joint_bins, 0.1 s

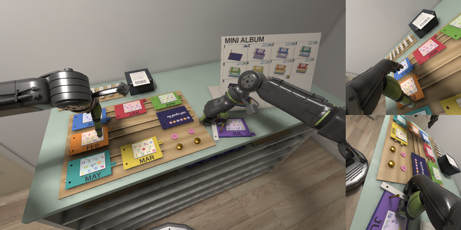R joints 78 36 -80 82 102 -70 -49, 511 -116 801, 0 -12 -99, -1 99 -12, 13, tips 17 27 106, 17 67 108, 6 44 74, -10 40 66, -21 39 59. L joints 105 64 -99 133 60 -99 93, 412 291 897, -4 11 -99, -87 -50 -2, 96, tips 15 10 124, 21 -104 125, 4 -104 125, -12 -104 122, -28 -103 103. Torso joints 301. Base. Head 6 46. Camera 103 9 1271, 69 7 -72, 10 -100 0

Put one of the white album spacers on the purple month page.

128 128 128 127 128 128 128 35 128 128 128 128 128 128 128 128 128 128 128 128 128 128 128 128 128 128 128 128 128 128 255 128 128 128 128 128 128 128 128 128 128 128 128 128 128 128 128 128 128 128 128 128
